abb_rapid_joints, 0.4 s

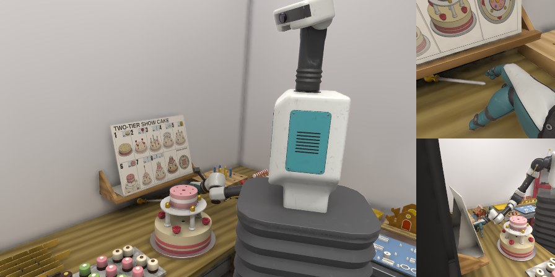R joints -4 28 74 -16 -23 109, 482 -498 33, 65 23 -73, 37 -93 3, 96, tips 15 -12 123, 23 106 124, 6 106 125, -10 41 66, -22 39 60. Torso joints 445. Base. Camera 69 837 691, 21 -95 -25, -97 -23 4
MoveAbsJ [-4.2,28.2,74.1,-15.6,-23.2,109.2], vmax, fine, tool0;
g_MoveTo 96.0;
Set_thumb [14.8,-11.9,123.1];
Set_index [23.5,105.5,124.0];
Set_middle [5.9,106.4,125.4];
Set_ring [-10.0,40.7,65.9];
Set_little [-21.6,38.7,59.5];
Set_torso [445.2];
Set_base [0.0,0.0,0.0];

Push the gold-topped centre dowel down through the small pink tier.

MoveAbsJ [1.6,24.7,68.5,-16.7,-23.1,106.4], vmax, fine, tool0;
Set_thumb [14.8,-12.0,123.3];
Set_middle [5.8,106.6,125.3];
Set_ring [-10.0,40.7,65.7];
Set_little [-21.4,38.6,59.5];
Set_base [0.1,0.1,0.0];
